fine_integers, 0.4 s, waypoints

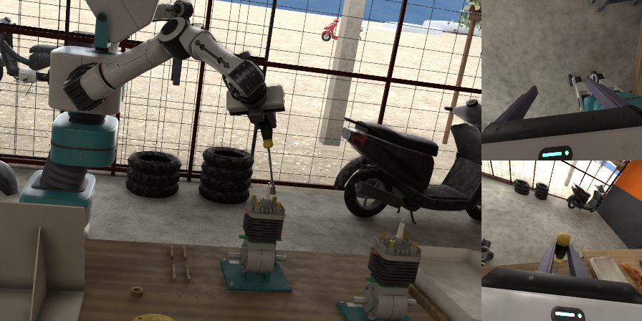R 516 -424 414, 41 77 -48, 91 -33 25, 29. L 324 299 416, 0 0 -100, 0 -100 0, 128. Base. Camera 190 -1718 638, 20 95 -24, 98 -17 14
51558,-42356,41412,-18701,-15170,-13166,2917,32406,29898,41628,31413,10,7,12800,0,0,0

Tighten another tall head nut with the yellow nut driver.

51620,-42309,40628,-18746,-15138,-13163,1953,32323,29963,41651,31413,14,-8,12800,60,-7,-1
